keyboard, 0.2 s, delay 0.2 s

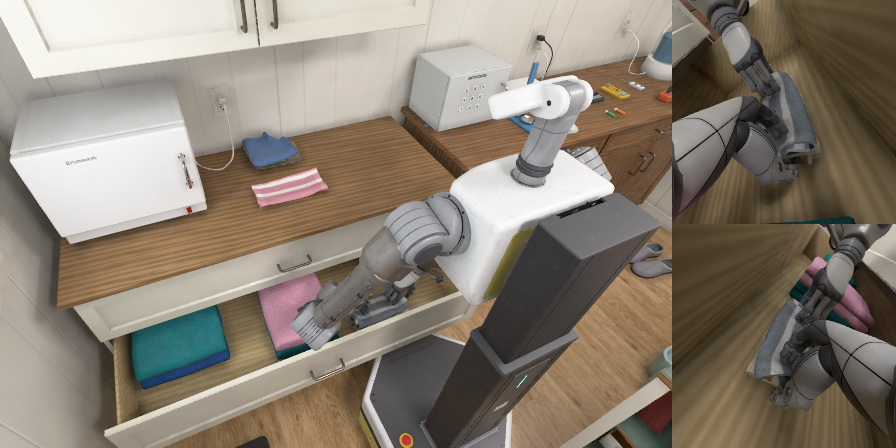R 298 1331 912, 3 100 1, -93 4 -37, 53, tips 13 19 134, 25 89 134, 6 87 135, -11 84 131. L 111 1330 827, -2 100 -2, -83 -3 -56, 53, tips 13 -19 134, 24 -88 134, 7 -89 135, -11 -83 131. Base. Camera 1375, 2 71 71, 100 -3 0

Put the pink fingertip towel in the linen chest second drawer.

R> r4 w1 x5 middle 1 -2 0 L> r4 x5
